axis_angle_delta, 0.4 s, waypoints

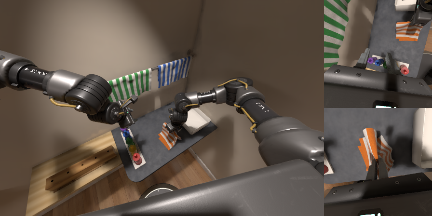R 478 -158 117, 15 7 -99, 40 -91 0, 6. L 482 64 335, 51 -27 -82, -85 -32 -42, 44. Base. Head -11 49. Camera 127 -16 773, 65 -13 -75, -20 -98 0

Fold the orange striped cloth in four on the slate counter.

right position: 1.7 0.0 3.3; rotation: -0.56 0.82 -0.15 0.1; gripper: 0.7
left position: 0.0 0.0 0.0
base: 0.0 0.0 0.0
